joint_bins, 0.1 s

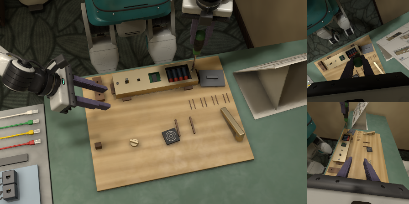R joints 90 62 -87 99 -52 67 -60, 465 -157 980, 0 71 -71, 100 0 0, 46. L joints 114 43 -89 119 -66 97 -120, 348 154 1023, -1 1 -100, 31 95 0, 29. Torso joints 321. Base. Camera 957 -140 1904, -43 12 -89, 21 98 3

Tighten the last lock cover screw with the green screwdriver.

128 128 128 128 128 128 128 91 131 128 124 128 129 126 168 37 128 128 128 128
